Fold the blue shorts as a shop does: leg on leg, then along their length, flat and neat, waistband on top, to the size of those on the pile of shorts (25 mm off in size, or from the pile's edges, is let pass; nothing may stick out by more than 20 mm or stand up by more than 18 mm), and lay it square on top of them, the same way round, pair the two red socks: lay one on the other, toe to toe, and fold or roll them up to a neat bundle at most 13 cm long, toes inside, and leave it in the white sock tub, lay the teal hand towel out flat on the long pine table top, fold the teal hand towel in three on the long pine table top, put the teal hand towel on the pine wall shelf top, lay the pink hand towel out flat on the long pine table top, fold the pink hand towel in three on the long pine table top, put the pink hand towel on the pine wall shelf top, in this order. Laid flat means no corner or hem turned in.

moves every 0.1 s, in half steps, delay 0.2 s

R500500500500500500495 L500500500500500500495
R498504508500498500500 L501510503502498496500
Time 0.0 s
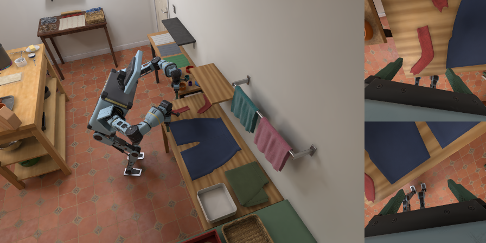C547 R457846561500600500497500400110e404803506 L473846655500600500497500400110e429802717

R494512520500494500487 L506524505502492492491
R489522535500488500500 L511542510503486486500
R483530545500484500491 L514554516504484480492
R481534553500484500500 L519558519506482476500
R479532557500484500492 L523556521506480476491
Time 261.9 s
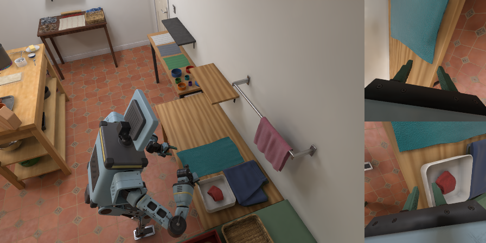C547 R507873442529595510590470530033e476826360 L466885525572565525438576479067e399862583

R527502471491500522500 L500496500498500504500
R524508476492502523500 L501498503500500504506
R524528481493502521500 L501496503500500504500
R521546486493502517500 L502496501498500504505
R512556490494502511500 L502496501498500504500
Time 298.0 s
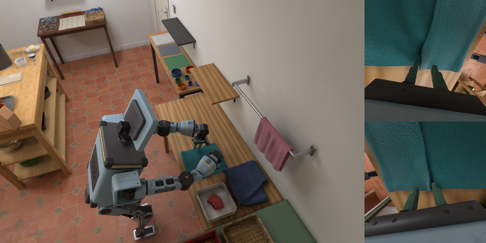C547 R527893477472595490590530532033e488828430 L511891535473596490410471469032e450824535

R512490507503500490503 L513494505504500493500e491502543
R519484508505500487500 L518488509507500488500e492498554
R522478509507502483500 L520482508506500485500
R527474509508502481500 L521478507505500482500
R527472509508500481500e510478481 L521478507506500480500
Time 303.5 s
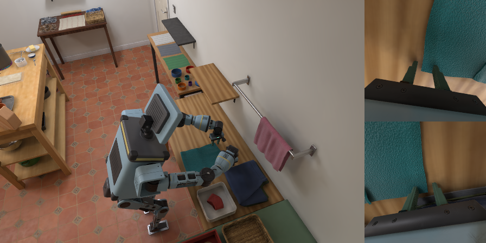C547 R568897491494600498594506532036e521830435 L550896548494600498406493467038e479828560

R500506500499500502503 L500504500
L499506502
L500508500
R500506500 L500508500
hold
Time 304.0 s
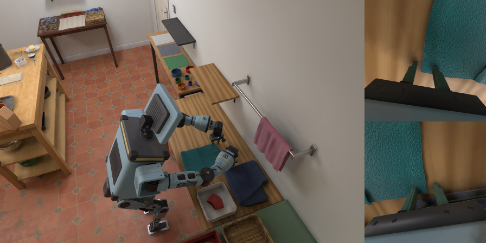C547 R568898491493600497594507532039e521830436 L550897548494600498406494467038e479828560

hold
R498506499500500500494 L498506499500500500494
R496506498 L496506498
R495504497500500500488 L496506500500500500494
R495504497 L494506499
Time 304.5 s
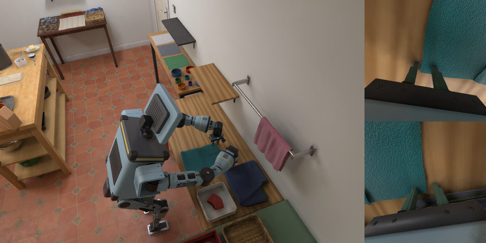C547 R568898491493600497594507533039e521830436 L550897548494600498406494467032e478828560

R495504497500500500483 L494506499500500500493
R495504497 L494506499
R496504498501500498490 L494506499500500500494
R496506498 L494506499
R495506497500500500493 L494508499500500500494
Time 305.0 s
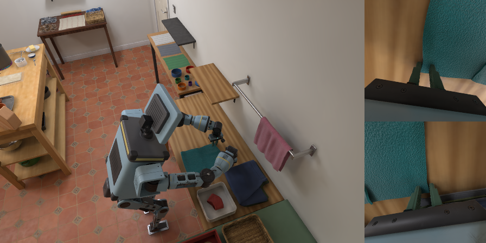C547 R566898491494600498594507533017e521830434 L549897547494600498406494467016e477829563

R495506497 L494506499
R495506497500500500496 L494506499499500502497
R493506496 L494508499
R493508496 L494508499500500500495
R493508496 L492506498
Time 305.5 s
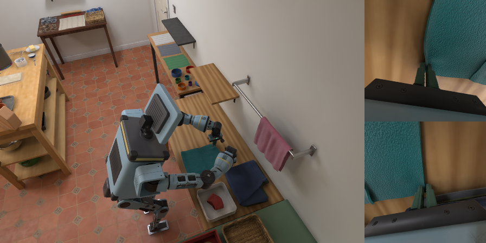C547 R565897490494600498594506533007e521830431 L547897547494600497406493468003e477829565

hold
R496506498499500502500
hold
hold
R498508499
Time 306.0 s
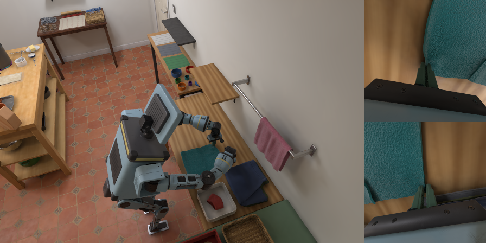C547 R564897490494600498594506533007e521831431 L547897546494600497406494467002e476829567

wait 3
R496498498500500500500 L496496503502500501500
R496488498501500498500 L496486503503500499500
R496476500503500495500 L496474503503500495500
R493466501502500492495 L495464502504500493500
R492462498502500492500 L493460501504500493500
R493464496503500490500 L492462498502500492500
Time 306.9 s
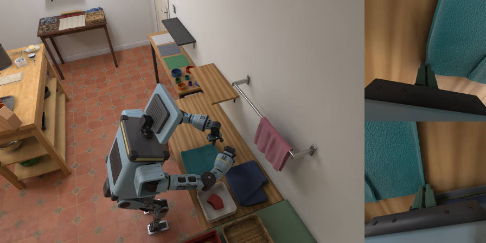C547 R563893490497600499594503533003e522829426 L546892547497600500406497467002e474828572

R491466495504500488500 L491464495504500488500
R487466495506500489500 L487464495505500487500
R484466496506500489500 L485464494505500487500
R482468495505500487500 L485466494504500488500
R481470492505500487500 L483468493504500488500
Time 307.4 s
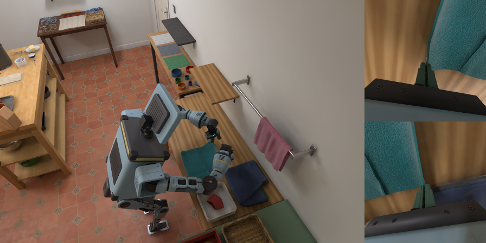C547 R560883489508600503594492533003e523826417 L542882546508600503406509467002e470824581

R481472492504500488500 L481470492505500487500e485482528
R479472493504500488500e501484471 L479472493507500488500
R477474492504500488500 L479472493506502489500
R478476491505500487500 L476474490504502488500
R475478491504500488500 L474476489504500488500
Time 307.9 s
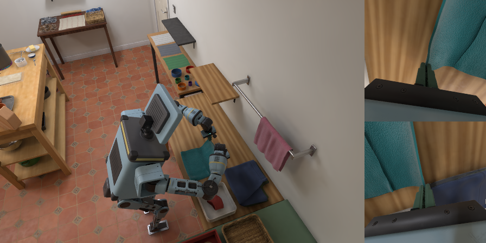C547 R555875487520598507592479532003e523823409 L537873544519598508407521468002e466820589

R472478490504500488500 L473476491504500488500
R472480490504500488500 L473478491504500488500
R475484491505500491500 L475482491504500488500
R480490494504500493500 L481488492504500493500
R490496497 L490494497502500496500
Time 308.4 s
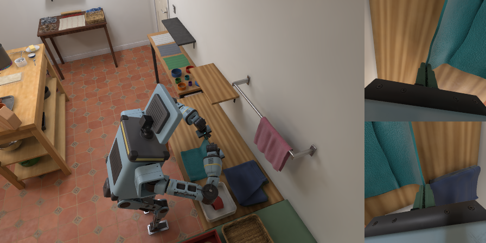C547 R548870485530595510590469531003e523822402 L530868542529595510410531469002e462819594

hold
R500500500
hold
hold
hold
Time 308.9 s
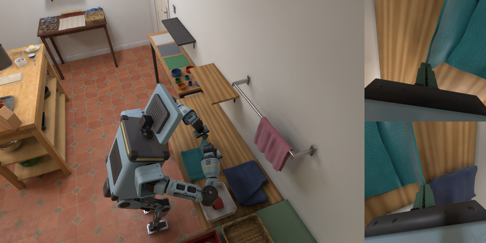C547 R546869484532594511589466531003e522822401 L529866541532594511411534470002e462818594

hold
B495500500
B483500500
B468500499
B456500499
B450500499
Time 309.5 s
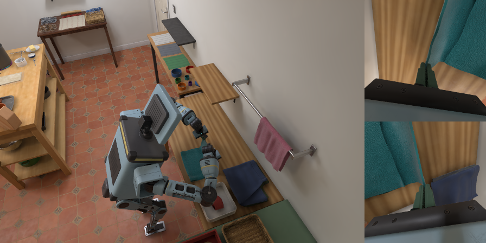C547 R538869481531594511589467531003e516822399 L520867538531594511411533470002e455818592

B453500499
B463501499
B478501499
hold
hold
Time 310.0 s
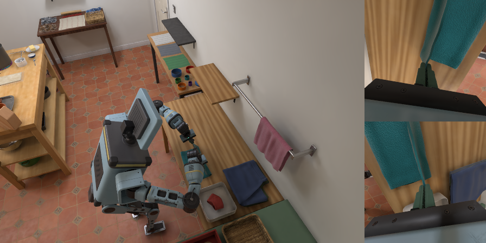C547 R518868474532594511589466531003e495822391 L501866531532594511411534470002e435818585

hold
hold
hold
hold
hold
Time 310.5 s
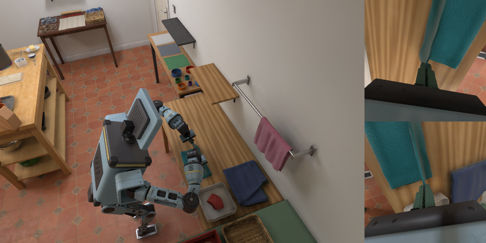C547 R519869474532594511589466531003e495822391 L502866531532594511411534470002e436818585

hold
hold
R494502499503500495500 L494502499503500495500
R488506496503500490500 L488508496503500490500
R482512495505500487500 L481514492505500487500
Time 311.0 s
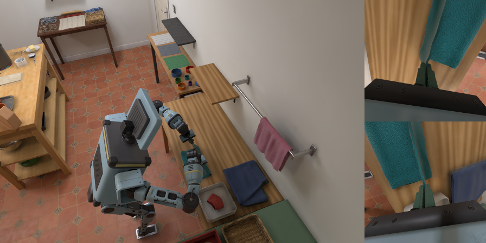C547 R518869474534593512588464530003e495822391 L501867531534593512412536470002e435818585

R480514494507500483500 L477516492507500483500
R479518493506500480500 L477518492506500480500
R479518493506500480500 L479518493506500480500
R480518494508500481500 L480520494508498481500
R480520494507500483500 L480522494507498483500
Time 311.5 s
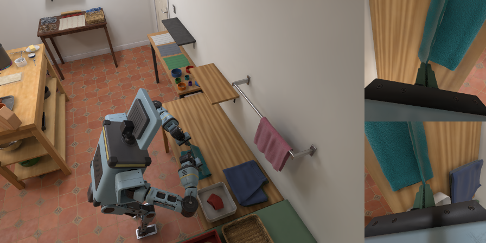C547 R513873473547587516582450528002e493826387 L496871529547587516418550472002e432822588

R481522492506500485500 L481524492506500485500
R483524493505500487500 L482524495506500485500
R483526493505500487500 L482526495505500487500
R482526495503500486500 L483526493505500487500
R485526494503500486500 L485528494505500487500
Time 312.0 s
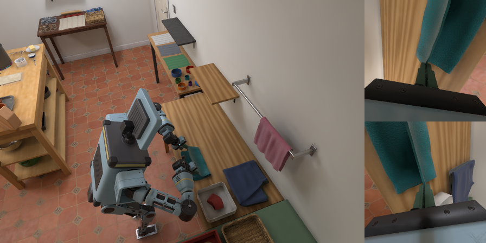C547 R508879471559578521574438526002e490832384 L491877528559578520426562474002e429828588

R488526496505500487500 L488528496507500488500
R490528497506500489500e492518498 L488530496506500489500
R490528497505500491500 L491530495503500490500
R490530497502500492500 L492532498502500492500e496516495
R492530498502500492500 L494532499504500493500
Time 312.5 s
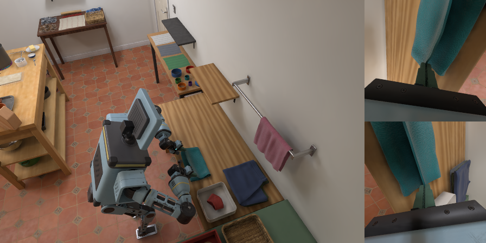C547 R505887470567571524567429523002e488838383 L487885527567571523433571477002e428835587

R496526500501500494500 L494526499504500493500
R498518499503500495500 L496520500
R498510499
L500504500501502498500
hold
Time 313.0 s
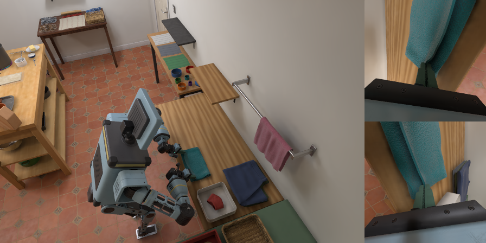C547 R504892470570567525563426522002e486842383 L486891526570567524436574478002e427839586

hold
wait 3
R502498501 L502500501
hold
hold
hold
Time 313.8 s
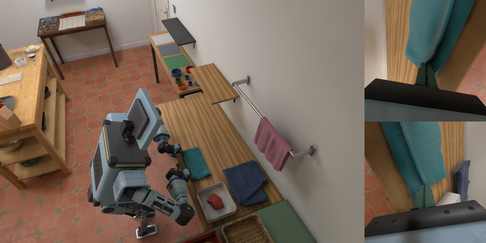C547 R504892470570567525563426522002e486842383 L486891526570567524437574479002e427839586

R496498498498502499500 L498498499500498500500
R491498495 L496496498
R487498495 L493496496
R485498494 L490496497
R483498493 L490498497
R485498494500500500510 L492498498500500500510
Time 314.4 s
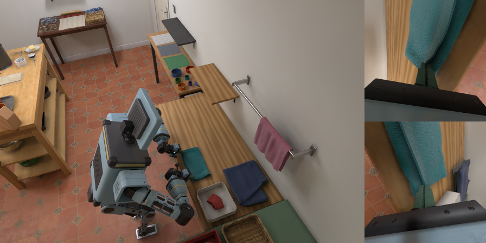C547 R501891469571567524563426522002e486842383 L485891526570567525437574478002e427839586

R492498498500500500507 L496498498500500500507
R500498500500500500511 L502496501500500500504
R504496502 L504496500
R506494501500500500505 L505496503500500500506
L504496502
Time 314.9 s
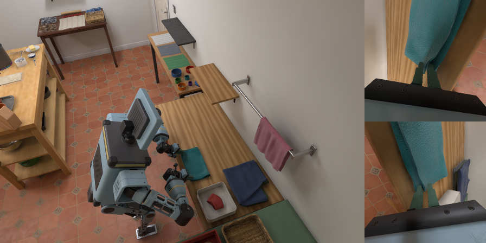C547 R500891469570567524563426522013e486843383 L484890526570567524436574478014e427839586

R502496501 L502496501
R496496500 L496496498
R490496497 L490496497
R485496494 L485494494
R481490492500500500512 L481492492500500500512
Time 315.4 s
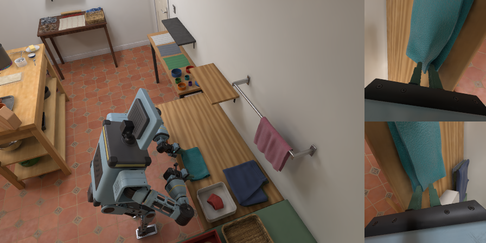C547 R499890468570567524563426522018e486842383 L483889526570567524436574478017e427838586

R481484492e504494502 L480484492
R480480494500500500519 L481478492500500500522
R482476495 L483476493
R484474496500500500516 L485476494500498500516e507490499
R488476496 L488476496e507488499
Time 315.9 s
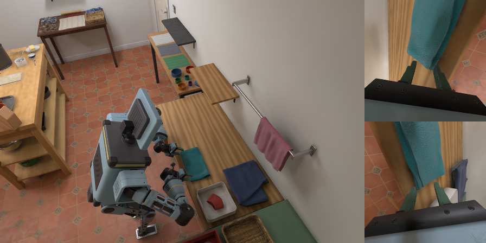C547 R494885467570567524563426522045e486841383 L479884524570567524436574478045e427838586

R491482495 L491480495e504494500
R495490497 Le504496500
L498498499
hold
hold
